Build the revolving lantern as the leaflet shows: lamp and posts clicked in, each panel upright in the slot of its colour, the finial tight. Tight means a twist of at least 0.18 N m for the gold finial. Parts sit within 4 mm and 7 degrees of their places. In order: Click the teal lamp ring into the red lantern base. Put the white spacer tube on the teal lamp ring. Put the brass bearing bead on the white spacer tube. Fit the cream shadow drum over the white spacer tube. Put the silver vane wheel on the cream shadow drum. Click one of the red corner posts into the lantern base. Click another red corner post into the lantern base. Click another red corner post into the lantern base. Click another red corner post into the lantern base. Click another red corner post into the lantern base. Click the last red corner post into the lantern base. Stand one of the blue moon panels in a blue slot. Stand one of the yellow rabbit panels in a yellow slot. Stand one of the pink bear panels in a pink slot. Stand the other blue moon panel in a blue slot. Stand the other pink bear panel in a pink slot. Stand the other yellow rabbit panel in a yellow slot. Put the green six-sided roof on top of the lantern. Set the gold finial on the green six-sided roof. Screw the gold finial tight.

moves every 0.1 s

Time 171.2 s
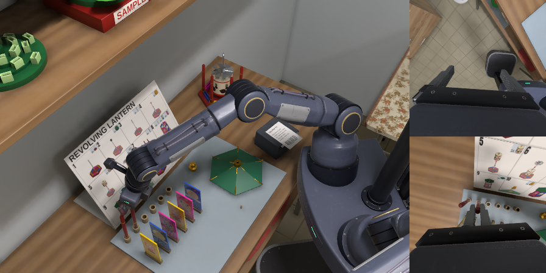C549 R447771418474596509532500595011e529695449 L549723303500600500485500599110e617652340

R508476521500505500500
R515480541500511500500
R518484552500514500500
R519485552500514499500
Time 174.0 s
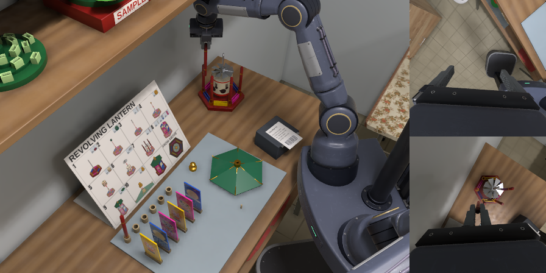C549 R505740565500596528600500499011e566662503 L549723303500600500485500599110e617652340

R521493550500511500500
R520495548500509500500
R518498544501507500500
R515502539501505500500
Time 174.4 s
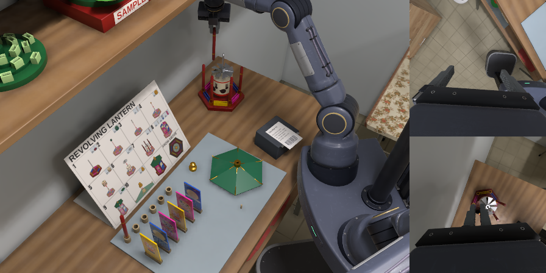C549 R513738586504596527599500486011e563669511 L549723303500600500485500599110e617652340

R511511532e490518515
R509521528
R506534524
R504543520
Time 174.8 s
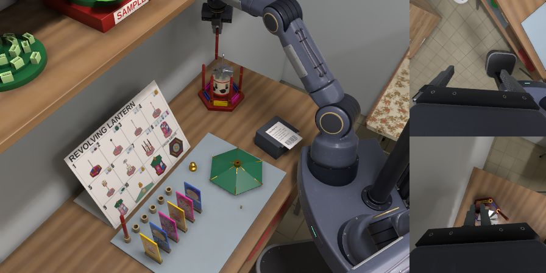C549 R516750597505596527599499485011e559677518 L549723303500600500485500599110e617653340

R503547516
R502544512
R502535508
R502523504
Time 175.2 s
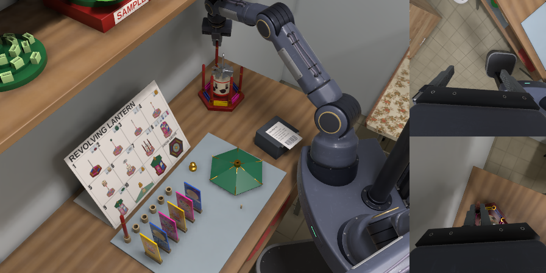C549 R516768602505596527599500485011e555687524 L549723303500600500485500599110e617653340

R501510502
hold
hold
R501498499
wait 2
R501499499
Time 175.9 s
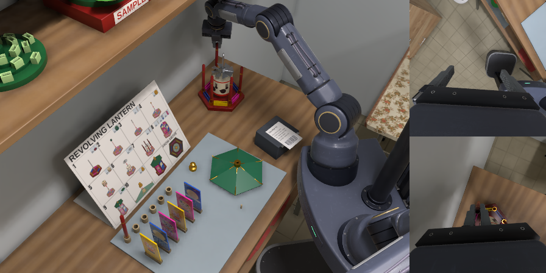C549 R516770603504596528599500485011e555688525 L549723303500600500485500599110e617653340

R501499498
R501498498
hold
hold
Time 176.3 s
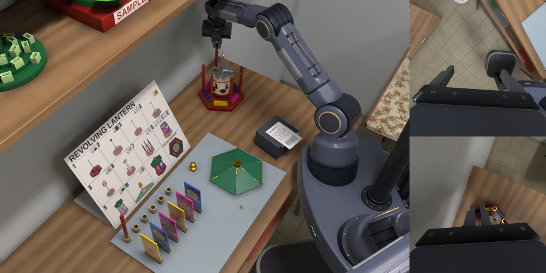C549 R516769602504596528599500485011e555687524 L549723303500600500485500599110e617653340

hold
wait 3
R498500489
R495501479
R495500476
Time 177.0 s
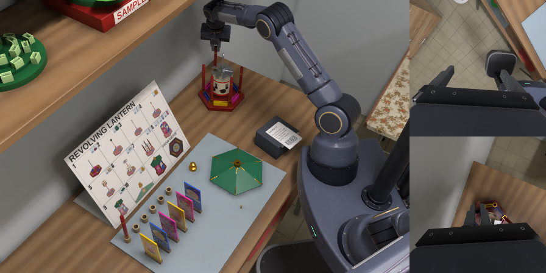C549 R515770597504596528599500485011e555685522 L549723303500600500485500599110e617653340

R496501479
R497503487499500500500
R499504495
R501508499
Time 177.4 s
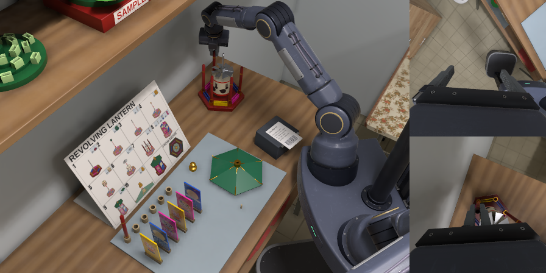C549 R513772592504596527599500485011e554683519 L549723303500600500485500599110e617653340

R502510500
R501507499
hold
R501499499
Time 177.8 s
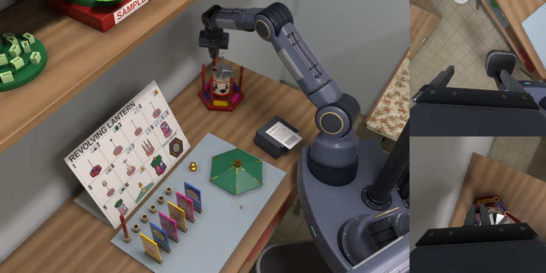C549 R513774592504596527599500485011e553684520 L549723303500600500485500599110e617653340

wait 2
R501502499
R501505499
R501507500
R501507500
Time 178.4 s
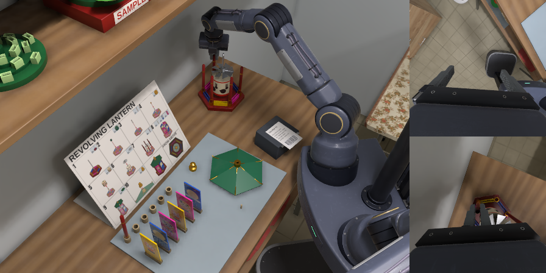C549 R513776592504596527599500485011e553685520 L549723303500600500485500599110e617653340

R501507499
R501510499
hold
hold
R502506499
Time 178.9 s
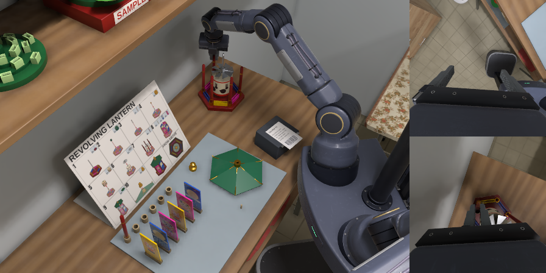C549 R513777592504596528599500485011e553685520 L549723303500600500485500599110e617653340

R502502499
R502499499
R502497499
R502496499
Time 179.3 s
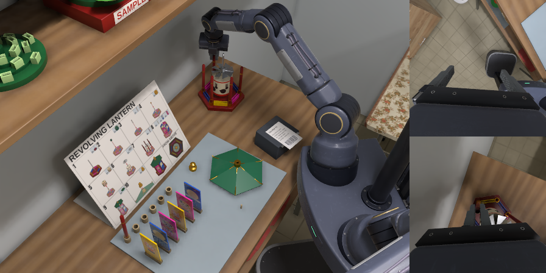C549 R513777592504596527599500485011e553685520 L549723303500600500485500599110e617653340

hold
hold
R501497499
R501498499500500500511
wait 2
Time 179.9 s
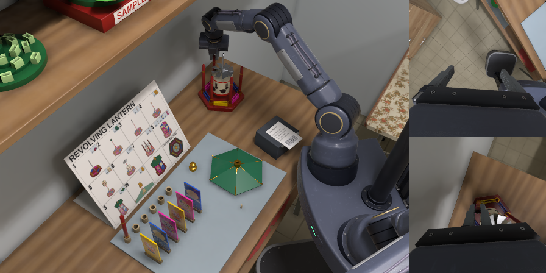C549 R513776592504596527599500485019e553685520 L549723303500600500485500599110e617653340

hold
hold
hold
hold
R501485499
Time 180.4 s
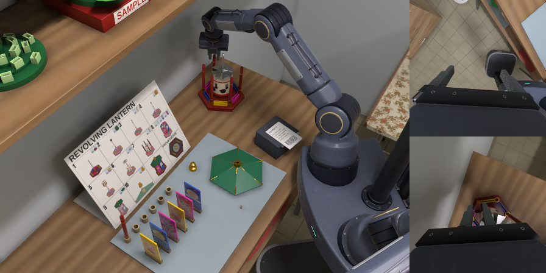C549 R513776592504596527599500485022e553685520 L549723303500600500485500599110e617653340

R500473496
R494476478500494500500e504480483
R487487457500489500500
R482492447500486500500
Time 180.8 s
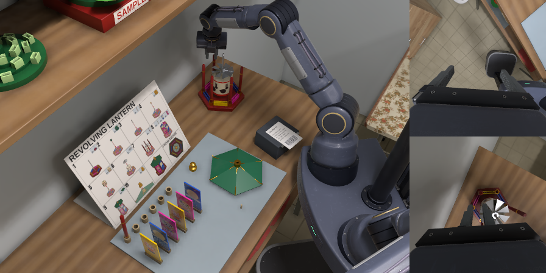C549 R509767580501596528600500496022e555676514 L549723303500600500485500599110e617652340

R483494447500486500507
R484495448500486500500
R483496447499486500500
R483496448499487500500
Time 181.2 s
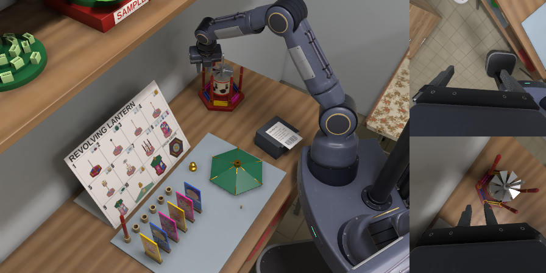C549 R501766557495596527598500517029e559668505 L549723303500600500485500599110e617652340

R482497447500486500500
R483498448500486500500
R483498448500487500500
R482498447500486500500
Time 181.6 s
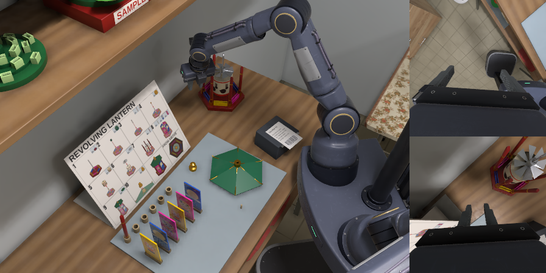C549 R493765534489596526593500538029e560664497 L549723303500600500485500599110e617652340

R482498448499486500500
R483499448499486500500e494498483
R483499447500486500500
R483498447500486500500
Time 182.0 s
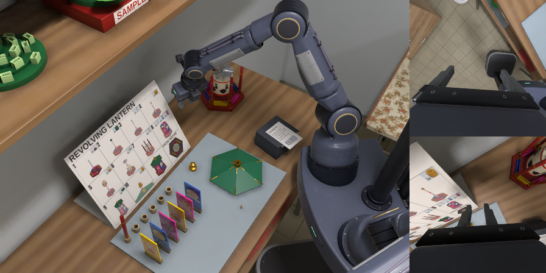C549 R485764511484596523583500556029e558662490 L549723303500600500485500599110e617652340

R482498447500486500500
R482499448500486500500
R483498448499487500500
R483498448499487500500
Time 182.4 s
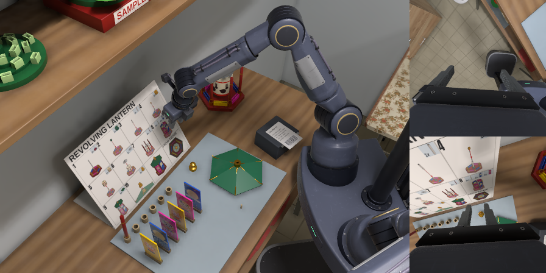C549 R478764488480596519569500572029e554663484 L549723303500600500485500599110e617652340

R483498447500486500500
R483499448500486500500
R483499448500486501500
R483498447499486501500
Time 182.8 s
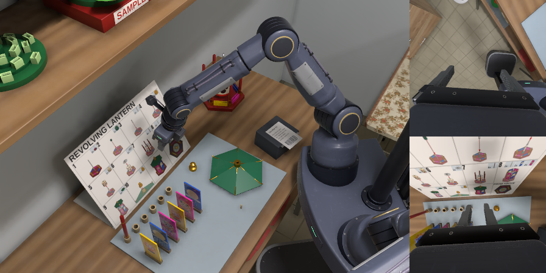C549 R470764465477596515552499585029e549666476 L549723303500600500485500599110e617652340

R483498449499486500500
R482498448500486500500e485514476
R483499448500486500500e485515474
R482500447500486501500
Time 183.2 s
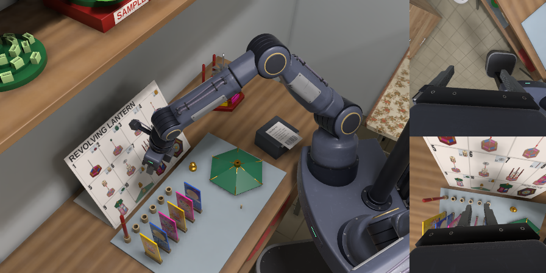C549 R462763441475596509533499594029e543672466 L549723303500600500485500599110e617652340

R479502450500486501500
R477504451499486500500
R475506452499486500500
R472509455500485501500
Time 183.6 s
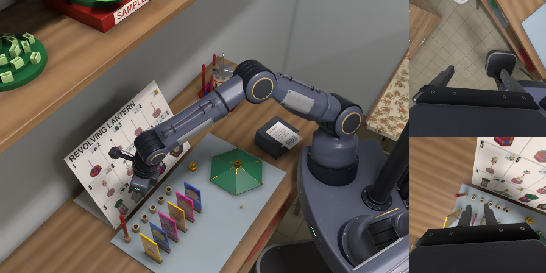C549 R451766420473596504512500599029e534684455 L549723303500600500485500599110e617652340

R471511460500486501500
R476510472499490501500
R482508483499493501500
R491502493
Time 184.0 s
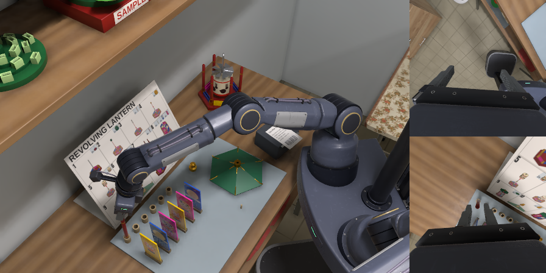C549 R441770408473596500498500600029e527703445 L549723303500600500485500599110e617652340

R498500499
hold
R501499501500500500500
R501499501
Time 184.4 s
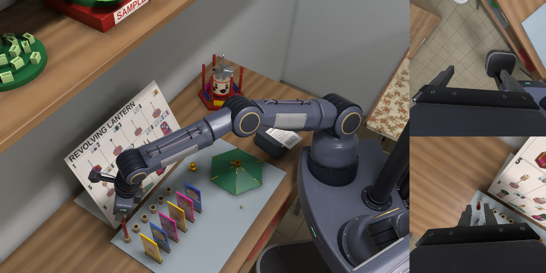C549 R441770408472596500498500600029e527705444 L549723303500600500485500599110e617652340

hold
hold
hold
R502500502
R502500503
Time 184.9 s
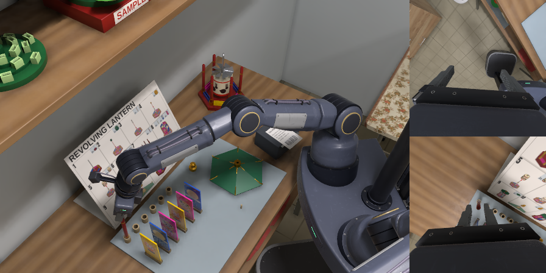C549 R441770408473596500498500600029e527705444 L549723303500600500485500599110e617652340

hold
hold
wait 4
R501509502
R501518501
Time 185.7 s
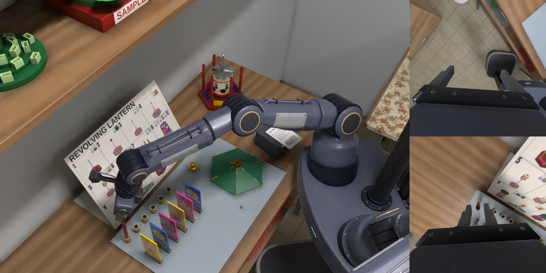C549 R441771408472596499498500600029e527705445 L549723303500600500485500599110e617652340

R501521501
R501516501
R501509502
hold
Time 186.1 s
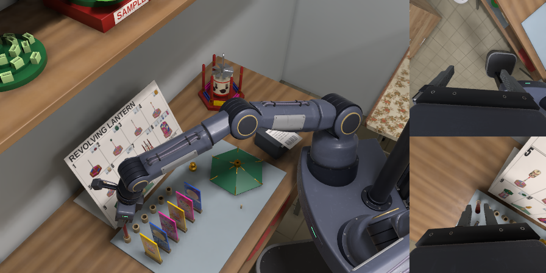C549 R441779408473596500498500600029e526707445 L549723303500600500485500599110e617652340

hold
R502499501500500500472
hold
hold
hold
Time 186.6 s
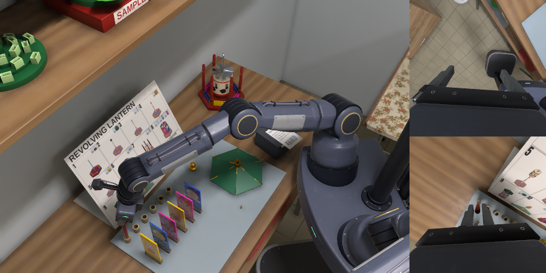C549 R441779408473596500498500600012e526707445 L549723303500600500485500599110e617652340

hold
hold
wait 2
R501491501
R501482501
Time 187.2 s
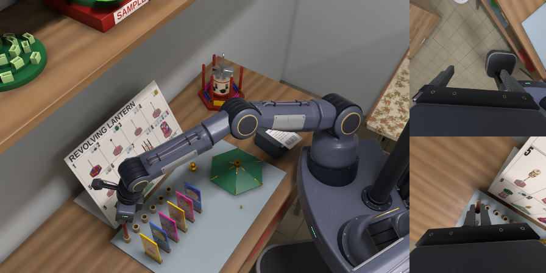C549 R441778408473596500498500600011e526707445 L549723303500600500485500599110e617652340

R501475501
R503474504
R511481517500505500500
R519490531500510500500
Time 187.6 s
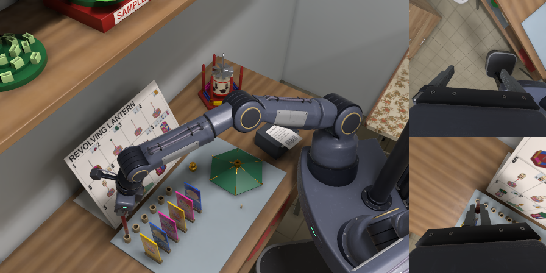C549 R443768411472596501501500600011e528699447 L549723303500600500485500599110e617652340

R525495541500512500500
R530497544500513500500
R533498547500514500500
R534499547500514499500
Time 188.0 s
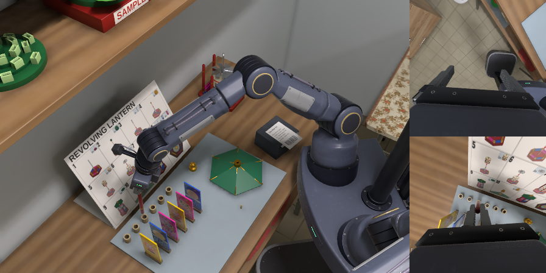C549 R455767429472596506520500598011e536681459 L549723303500600500485500599110e617652340

R534500547500514499500
R534500546500514499500
R534499547500514499500
R534499546500514499500e523479515
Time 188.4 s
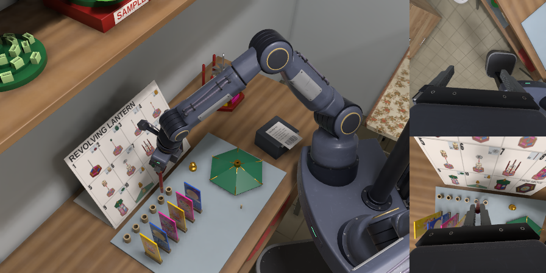C549 R469767449474596511540500592011e545669469 L549723303500600500485500599110e617652340

R534499546500514500500
R534499545500514500500
R534499547501514499500
R534500547501514499500
